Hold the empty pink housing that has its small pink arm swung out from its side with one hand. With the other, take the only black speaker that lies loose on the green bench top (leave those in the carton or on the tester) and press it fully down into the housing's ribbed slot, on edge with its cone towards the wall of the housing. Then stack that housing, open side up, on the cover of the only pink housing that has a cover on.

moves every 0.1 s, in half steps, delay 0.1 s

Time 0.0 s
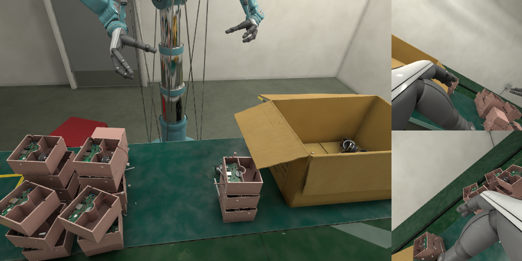C537 R460569425586536464452530418096t515488623i521606624m504606625e389491457 L544572514418526450449505586096t515512623i521394624m504394625e546519608

hold
R512500494501496498500 L499498492501498496500
R533498487504488498500 L497498478500496487500
R558496477507478498500 L496496459499492479500
R583496468510470497500 L493492441499488472500
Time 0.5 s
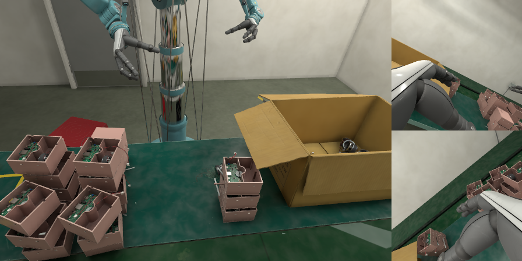C537 R467569423589536472460533415096t515488623i521606624m504606625e391491454 L543572510422533447447510584096t515512623i521394624m504394625e545519608

R598496462510464497500 L492492433500486467500
R601494462510462497500 L490492431500484464500
R599494463511464496500 L490492431500484464500
R599496463511464496500 L490492431500486464500
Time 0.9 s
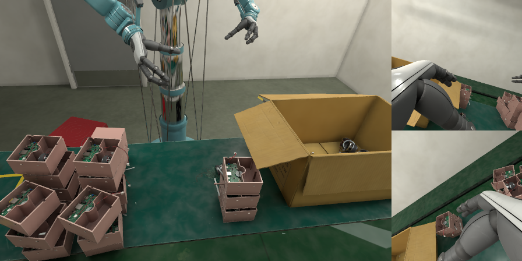C537 R488568415594534499484541410096t515488623i521606624m504606625e398493449 L542571495438550439442524578096t515512623i521394624m504394625e542522604

R601496462511464496500 L491492430500486464500
R605494460511462496500 L491492430500484464500
R602496460511464499500e578576527 L490494431500484464500
R594502461512466501500e605568521 L489494433500486464500
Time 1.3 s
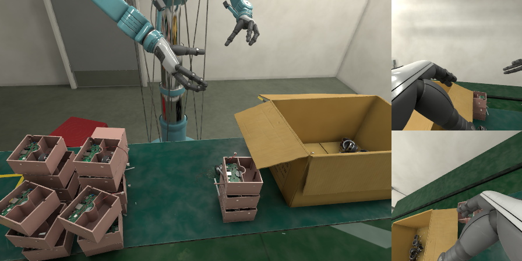C537 R510567408591531527510548413096t515488623i521606624m504606625e412505451 L541570480461564434443539572096t515512623i521394624m504394625e536524595

R586498468510468497500e616540501 L490494441499488469500
R568500477508474496500 L493496454500490477500
R543500488504486498500 L497500472501492486500
R517500498502494501500
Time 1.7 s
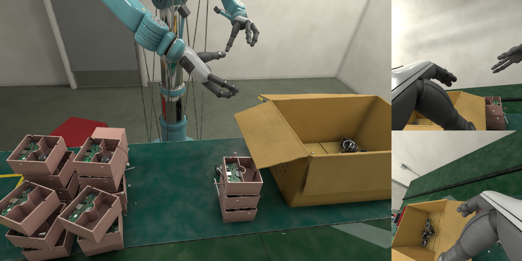C537 R525566403585526545527552419096t515488623i521606624m504606625e433510450 L540570469477569431445549568096t515512623i521394624m504394625e528526586

hold
R497500500
hold
L501500498
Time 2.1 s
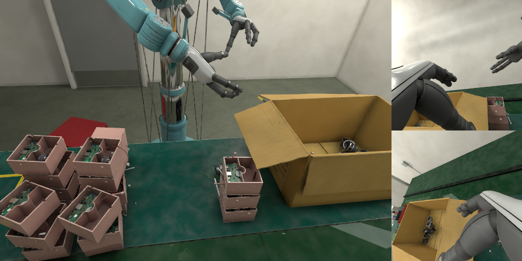C537 R525566403585527546527552419096t515488623i521606624m504606625e434510450 L540570469478569431445550567096t515512623i521394624m504394625e527526586

hold
R500498500e490506497 L500498500e516506505
Re485510493 Le528510509
Re483510492 Le534512509
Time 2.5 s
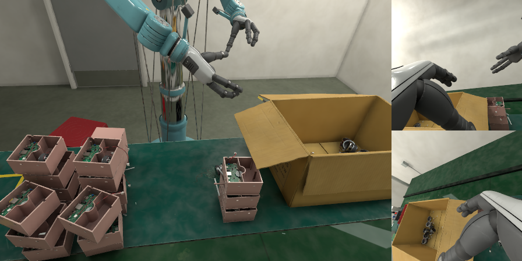C537 R525566403585527546527552419096t515488623i521606624m504606625e433510450 L539570469478569431445550567096t515512623i521394624m504394625e528527586

Re483510492 Le535510507
Re480512490 L500498500e538512507
Re479514488 Le541514506
Re477514487 Le542516505
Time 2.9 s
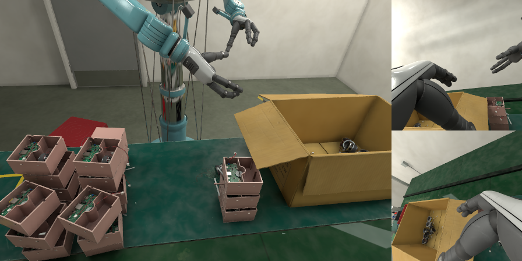C537 R525566403585527545527552419096t515488623i521606624m504606625e428513447 L540569469478569431445550567096t515512623i521394624m504394625e538530588

Re475516486 Le542518505
R500498500e477516484 Le540518504
Re478514483 Le539520502
Re478514483 Le537522501
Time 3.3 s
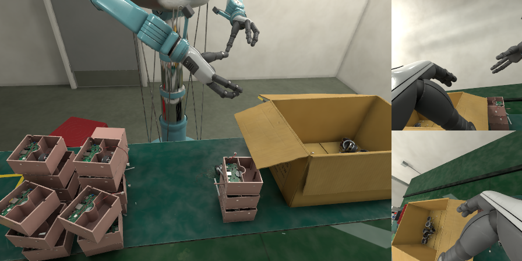C537 R525566403585527546527553419096t515488623i521606624m504606625e423516444 L540569469478569431445550567096t515512623i521394624m504394625e546534589

Re479514481 Le536522500
Re481514482 Le533522500
Re482514484 Le531522499
Re484514485 Le528524499
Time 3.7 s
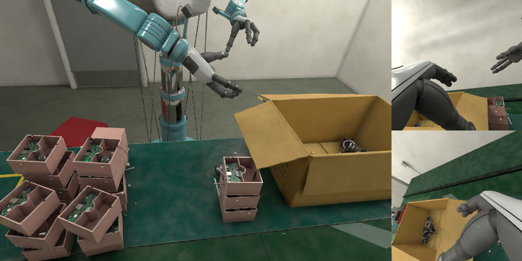C537 R525566403585527545527553419096t515488623i521606624m504606625e419519440 L540569469478569431445550567096t515512623i521394624m504394625e553539589

Re485512483 Le527524498
Re487512485 Le525524497
Re487514487 Le524524496
Re489516489 Le524524496
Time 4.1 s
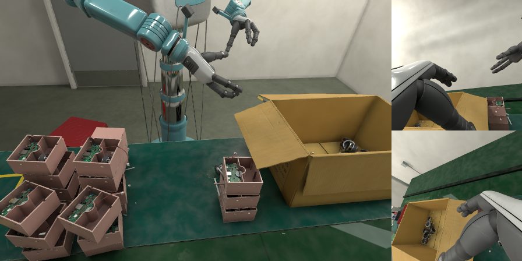C537 R525566403585527545527552419096t515488623i521606624m504606625e416522437 L540569469478569431445550567096t515512623i521394624m504394625e559545588

Re489516489 Le524524496
Re489516489 Le522524494
Re490516490 Le521524493
R500500500e490516490 L500500500e521524493
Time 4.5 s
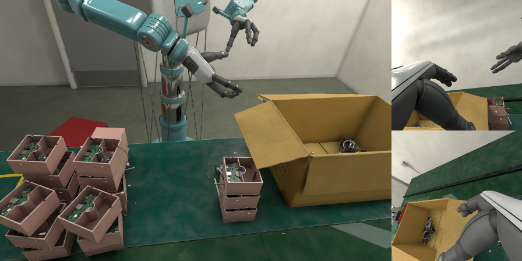C537 R525566403585527545527552419096t515488623i521606624m504606625e414525434 L540569469478569431445550567096t515512623i521394624m504394625e563550587

Re492518491 Le521524493
Re492516494 L500502500e518522494
R500500500e494512495 Le512518494
Re495510496 Le509514495
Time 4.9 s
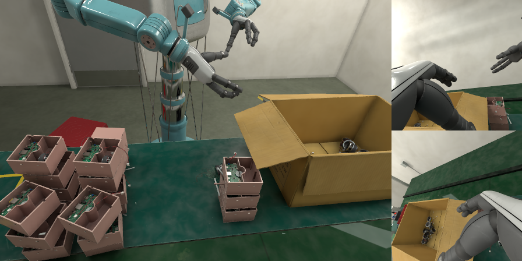C537 R525566403585527546527553419096t515488623i521606624m504606625e412529433 L540569469478569431445550567096t515512623i521394624m504394625e567554585

R500502500e497510498 Le508510496
Re498508499 Le507508498
L500502500
Re498504499 Le503506500
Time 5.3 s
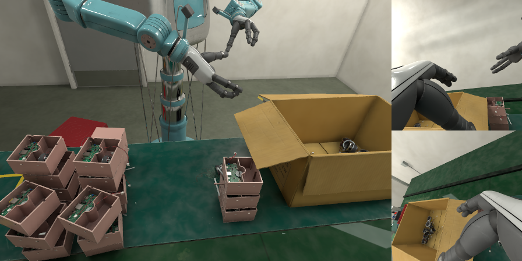C537 R525566403585527546527553419096t515488623i521606624m504606625e412530432 L540569469478569431445550567096t515512623i521394624m504394625e568556585

hold
hold
hold
hold
hold
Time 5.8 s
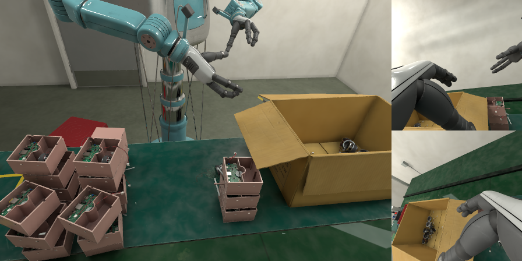C537 R525566403585527546527552419096t515488623i521606624m504606625e412530432 L540569469478569431445550567096t515512623i521394624m504394625e569557585

L500500500
R500500500e498502499 Le504504498
Re497504498
hold
Re497508498 Le508510496
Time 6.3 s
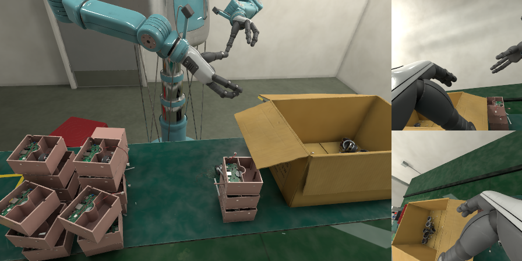C537 R525566403585527546527553419096t515488623i521606624m504606625e412531432 L540569469478569431445550567096t515512623i521394624m504394625e569558584

Re497512498 L500498500e511514493
Re495516496 Le512518491
Re495514496 Le513516490
R500498500e495516496 Le514518488
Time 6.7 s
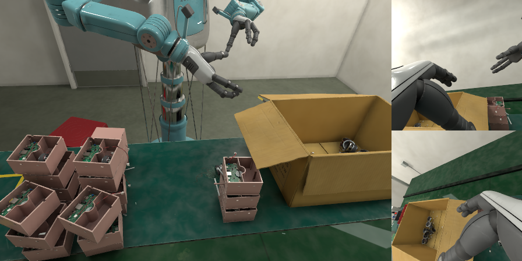C537 R525566403585527546527552419096t515488623i521606624m504606625e411534431 L540569469478569431445550567096t515512623i521394624m504394625e572561582

Re495518496 Le514520488
Re495518496 Le515522487
Re496520495 Le517522485
Re495520496 Le517524485
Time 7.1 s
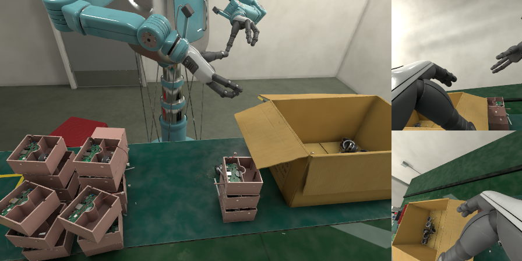C537 R525566403585527545527552419096t515488623i521606624m504606625e410538430 L540569469478569431445550567096t515512623i521394624m504394625e575566580

Re495520496 Le515524484
Re497522498 Le516522482
Re498522496 Le516522482
Re498524496 Le515522481
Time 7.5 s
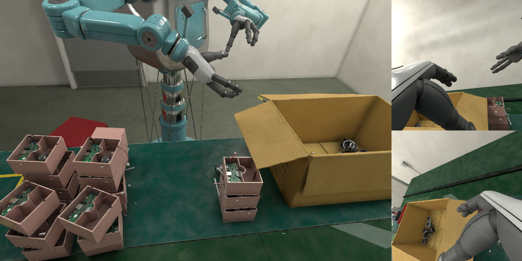C537 R525566403585527545527552419096t515488623i521606624m504606625e410542429 L539569469478569431445550567096t515512623i521394624m504394625e578570576

Re498524496 Le515522481
Re498524496 Le515522481
Re500524497 Le514522478
Re500526497 Le514520478
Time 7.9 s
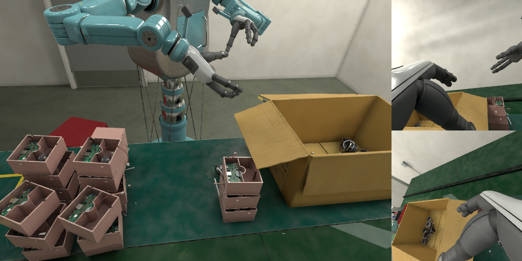C537 R525566403585527545527552419096t515488623i521606624m504606625e409548428 L540569469478569431445550567096t515512623i521394624m504394625e581575571

Re500526497 Le514520478
R500500500e500526497 Le514520478
Re501526496 Le513520477
Re502528497 Le513518477
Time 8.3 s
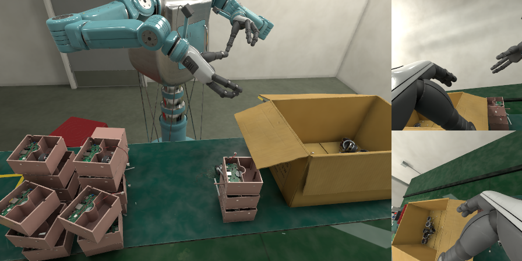C537 R525566403585527545527552419096t515488623i521606624m504606625e410553428 L540569469478569431445550567096t515512623i521394624m504394625e584579567

Re502528497 L500502500e513516477
Re504528495 L500502500e513516477
R500502500e504526495 Le512514479
Re502522497 Le508510483
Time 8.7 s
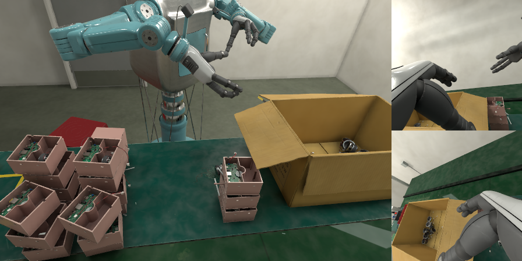C537 R525566403585527546527553419096t515488623i521606624m504606625e411559427 L540570469478569431445550567096t515512623i521394624m504394625e587583562

Re502516497 Le506508489
Re501512498 L500502500e503506492
Le504506495
hold
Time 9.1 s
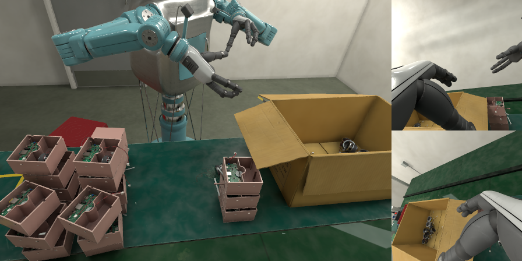C537 R525566403585527546527553419096t515488623i521606624m504606625e411562426 L540569469478569431445550567096t515512623i521394624m504394625e587584560

hold
hold
hold
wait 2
Re503512500
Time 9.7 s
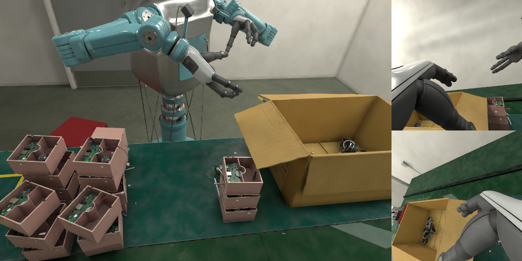C537 R525566403585527546527553419096t515488623i521606624m504606625e411562426 L540569469478569431445550567096t515512623i521394624m504394625e587584559

Re504520498
Re511528496
Re516540495
Re521554496
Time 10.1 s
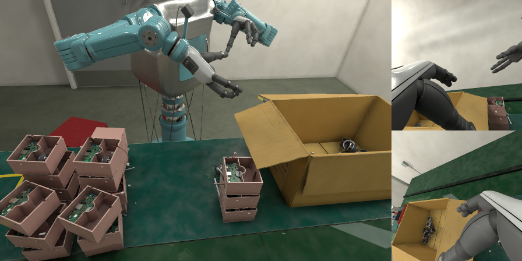C537 R525566403585527546527552419096t515488623i521606624m504606625e412565426 L540570469478569431445550567096t515512623i521394624m504394625e588584559

Re528562497
Re535568497
Re531554499
hold
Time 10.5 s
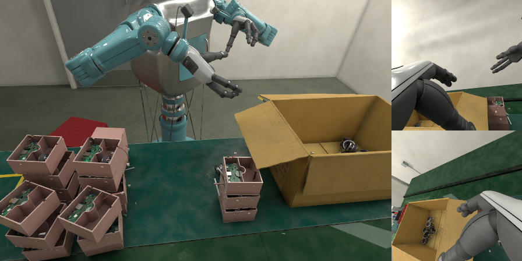C537 R524566403585527546527553419096t515488623i521606624m504606625e418578425 L540570469478569431445550567096t515512623i521394624m504394625e588584559

hold
hold
hold
R487516497493500502500t500503501i500497501m500497500 L500514500502504497500t500497501i500503501m500503500
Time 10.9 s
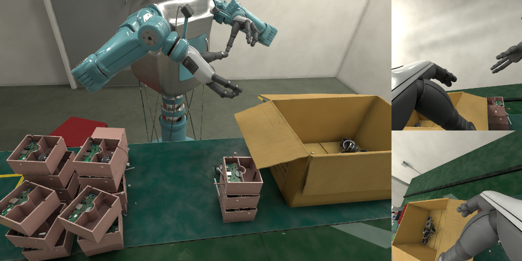C537 R525566403585527546527553419096t515488623i521606624m504606625e420581425 L540570469478569431445550567096t515512623i521394624m504394625e588584559

R470534497488498503500t500508501i500492501m500491500 L497526500505506494500t500492501i500508501m500509500
R454558494479498504500t500512501i500489501m500488500e469548534 L494542501509508492500t500488501i500511501m500512500
R446576491472498506500t500511500i500488500m500488500e472572546 L494554501511510489500t500488500i500512500m500512500
R447588489468498508500t500511500i500489500m500488500 L497560500513512487500t500489500i500511500m500512500
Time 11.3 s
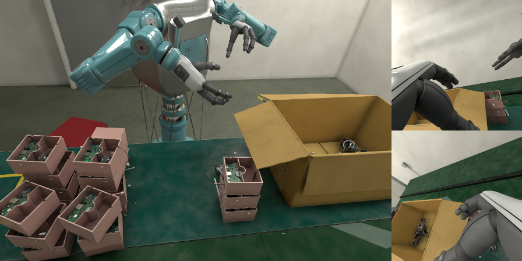C537 R516578402583536542526541413079t515500624i521593626m504594625e414590432 L539578470479574437452549573079t515500624i521407626m504406625e588586562

R455594493468496508500t500512500i500489500m500488500 L496560502514512488500t500488500i500511500m500512500
R465598496468496508500t500508500i500496500m500498500 L494560501514512488500t500497500i500501500m500503500
R472600496470496509500t501524498i500486499m500493499 L494560501513512487500t500485500i500507500m500503500
R482600496470496509500t500502500i500497500m500497500 L496560502513510487500t500499500i500502500m500502500e502502507
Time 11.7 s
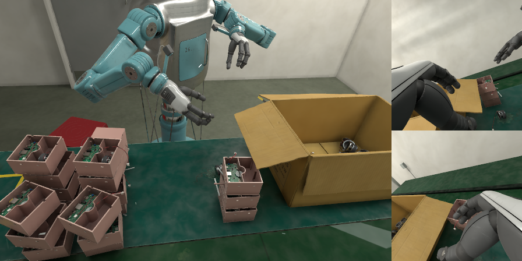C537 R507599400580550534527521406054t515515624i521582625m504585625e409604444 L538591470481582446464545582060t515489625i521415626m504415625e588589565

R491602498470496509500t501513498i500490499m500492499 L494560501514510488500t500497500i500504500m500505500
R500604500471498508500t499491500i500504500m500500501 L496558499514512488500t500496500i500503500m500502500
R506604499472498506500m500501500 L494558501511512489500t501476496i500515498m500507499
R513604500472498506500 L494560501511512489500t500500499i500502500m500502500
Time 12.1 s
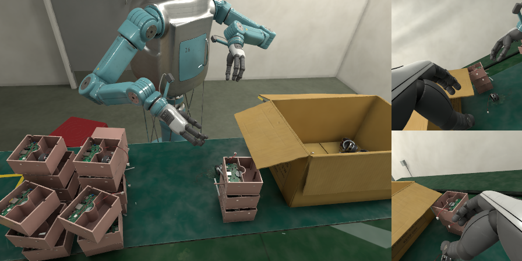C537 R507621400576561524528502404050t515515624i521580625m504581625e407612455 L537604471485588456475540588042t515479624i521423625m504420625e588590565

R519604502472498506500m500501500e520540539 L494562501514512488500t500507500
R526602502474498508500e529540535 L494560501514512488500
R530596503477498507500e533536529 L494556501513510487500
R526578502481498505500e530530521 L494546501510508490500
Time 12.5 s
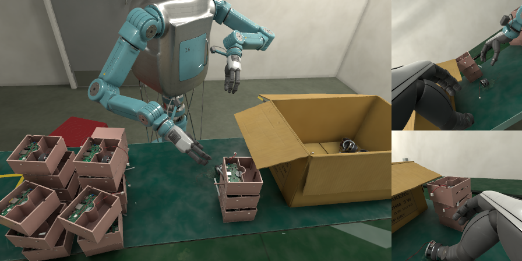C537 R512643400572568513530485406055t515512624i521581625m504582625e413620462 L536617471490593466486533593049t515485624i521421626m504421625e587591565

R519558502488498503500 L497534500508506493500
R510530503493500502500 L500518500
R503510502497500500500 L500506500501502498500
R500500500
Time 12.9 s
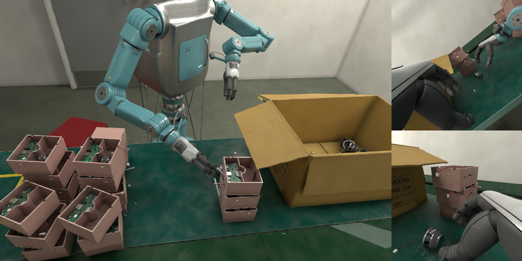C537 R514651400571570509531480407055t515512624i521581625m504582625e416623464 L536622471492595469490530595050t515486624i521421626m504421625e586592564

hold
hold
hold
R509508502500502500500
R516518505500504500500
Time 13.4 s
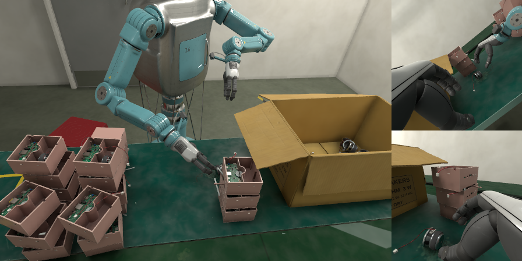C537 R514651400571570509531480407055t515512624i521581625m504582625e416623464 L536622471492595469490530595050t515486624i521421626m504421625e586592564

R525526507500506500500
R529530508500506500500
R529530508
R525526504
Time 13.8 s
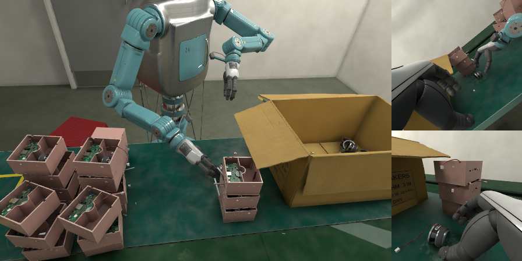C537 R519656401571570506528480406055t515512624i521581625m504582625e422627467 L536622471492595469490530595050t515486624i521421626m504421625e586592564

R519520502
R514514501
hold
hold
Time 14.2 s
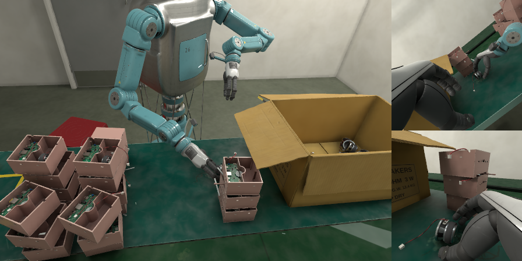C537 R524661402571570506528480406055t515512624i521581625m504582625e427629468 L536622471492595469490530595050t515486624i521421626m504421625e586592564

hold
Rt501506500i500495500m500495500
hold
Rt500506500i500495500m500495500
Rt500504500i500495500m500495500
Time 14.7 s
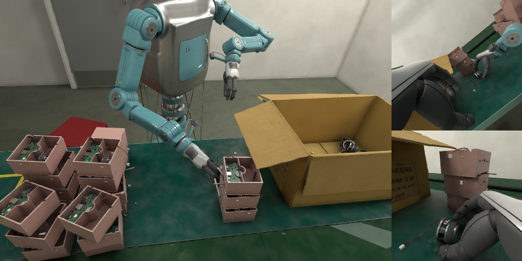C537 R524661402571570506528480406047t515516624i521578625m504578625e427629468 L536622471492595469490530595050t515486624i521421626m504421625e586592564

Rt500503500i500495500m500495500
Rt500503500i500495500m500495500
Rt500503500i500495500m500495500
Rt500503500i500495500m500495500
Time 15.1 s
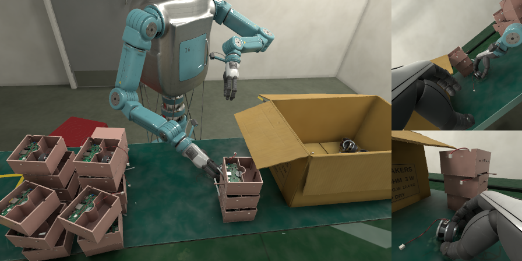C537 R524661402571570506528480406037t515520624i521572625m504572625e427629468 L536622471492595469490530595050t515486624i521421626m504421625e586592564

Rt500499500i500501500m500495500
Rt500505499i500497499m500499499
Rt501518496i500489497m500496498
Rt502530491i499481494m500492496
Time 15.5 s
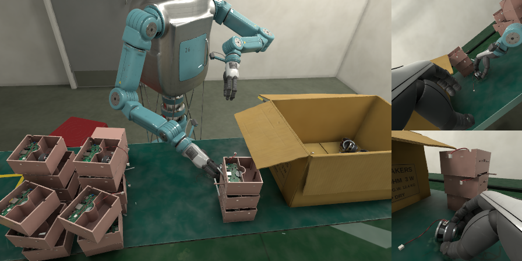C537 R524660402571570506528480406035t515520624i521570625m504569626e427629468 L536622471492595469490530595050t515486624i521421626m504421625e586592564

Rt503533489i499479493m500489496
Ri499478493m500488496
hold
hold
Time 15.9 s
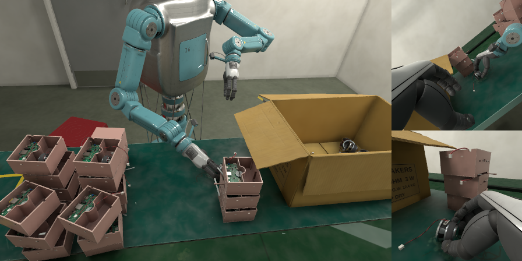C537 R524660402571570506528480406031t515522624i521568625m504568625e427629468 L536622471492595469490530595050t515486624i521421626m504421625e586592564

Rt503532489
R500496503
R501486508
R500476520500498500500
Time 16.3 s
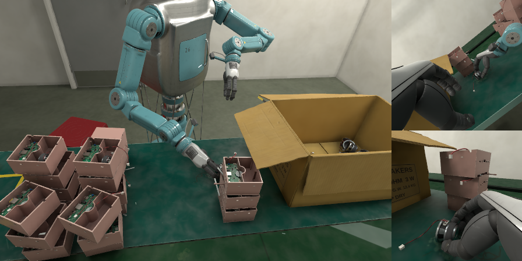C537 R524659402571570506528480406031t515522624i521568625m504568625e427629469 L536622471492595469490530595050t515486624i521421626m504421625e586592564

R500470536500496500500
R501474557500490500500
R503488581500484500500
R503500594500482500500
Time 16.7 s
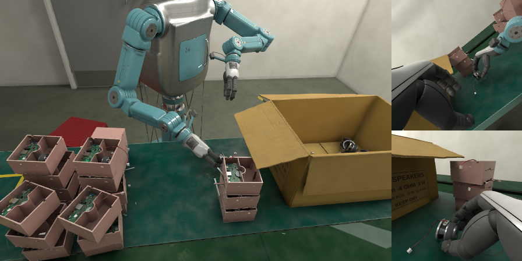C537 R524655414571570511534480408031t515522624i521568625m504568625e422629473 L536622471492595469490530595050t515486624i521421626m504421625e586592564

R503506591500482500500e473496535
R502514575501484498500e479496530
R502526550e489500524
R502530527e496502518
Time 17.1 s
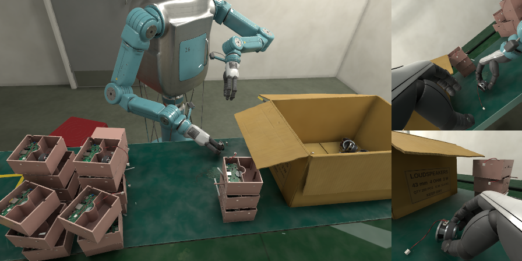C537 R525658430569570518543480412031t515522624i521568625m504568625e418629481 L536622471492595469490530595050t515486624i521421626m504421625e586592564

R500522510e499502507
R499510502
hold
hold
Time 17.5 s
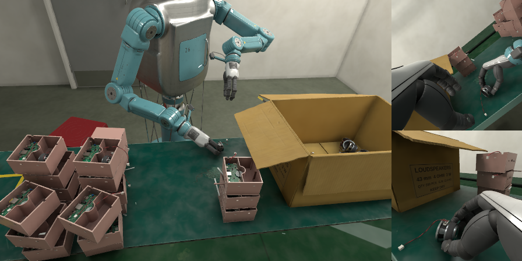C537 R525660432570569518543480412031t515522624i521568625m504568625e418629482 L536622471492595469490530595050t515486624i521421626m504421625e586592564

Rt503531490i499480494m501490497
R500504500t501515497i499490498m501495499
Rt500499500i500499500m499500500
Ri500501500m499501500
Rt500499500i500501500m500501500
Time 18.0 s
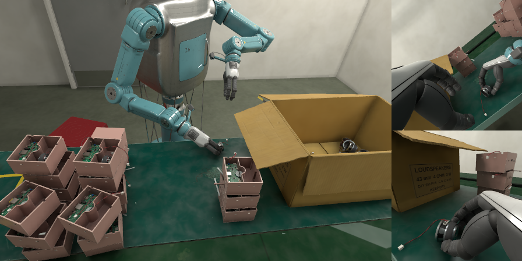C537 R525661432570569518543480412034t515521624i521569626m503569625e418629481 L536622471492595469490530595050t515486624i521421626m504421625e586592564

Rt500499500i500502500m500502500
Rt500497500i500502500m500503500
Rt500492500i500509500m500509500
Rt500491500i500511500m500511500
